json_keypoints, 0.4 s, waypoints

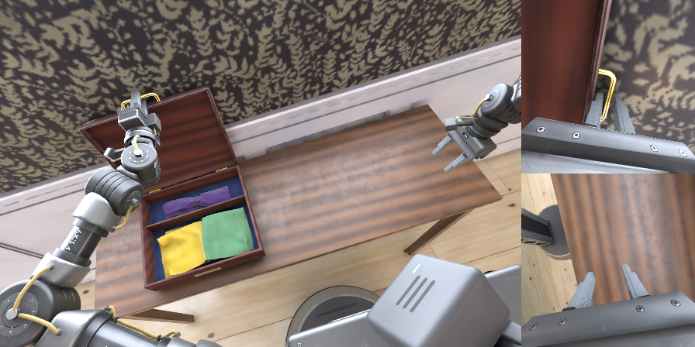R 435 -368 136, 0 30 -95, 100 -1 0, 49. L 729 382 399, 100 0 -1, 1 -1 100, 19. Base. Camera 128 145 883, 51 -1 -86, -26 -95 -15
{"right": {"points": [434.6, -404.5, 250.4, 400.8, -367.6, 136.0, 469.5, -368.2, 136.1]}, "left": {"points": [608.7, 381.8, 400.5, 728.9, 381.8, 418.6, 728.4, 382.1, 379.8]}, "base": [0.0, 0.0, 0.000]}

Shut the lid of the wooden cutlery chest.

{"right": {"points": [434.6, -404.7, 250.3, 400.8, -367.8, 135.9, 469.5, -368.4, 136.1]}, "left": {"points": [611.1, 381.8, 401.0, 731.3, 381.8, 419.2, 730.9, 382.1, 380.4]}}
